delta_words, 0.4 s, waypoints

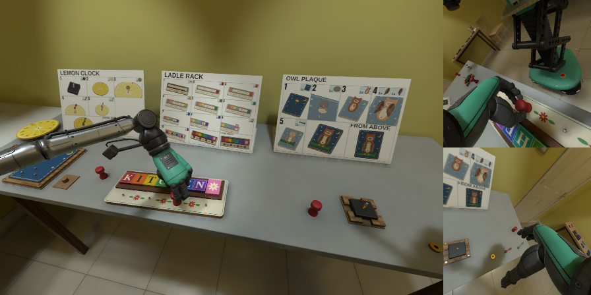R 474 225 183, 0 100 -1, 84 1 54, 96, tips 15 -12 123, 21 106 124, 4 106 125, -13 107 122, -28 104 102. L -145 438 325, -1 100 3, -71 -3 70, 22, tips 15 -25 125, 24 -63 125, 6 -60 124, -10 -42 56, -22 -42 51. Base. Head 11 32. Camera 495, -2 63 77, 100 3 0

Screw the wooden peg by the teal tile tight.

R left 1t500500500 L left 3 away 2 tipaway 2 ccw 49 tipright 1 open 15t500506499i500490500m500487501r500501503l500501502 B500500500 E500500
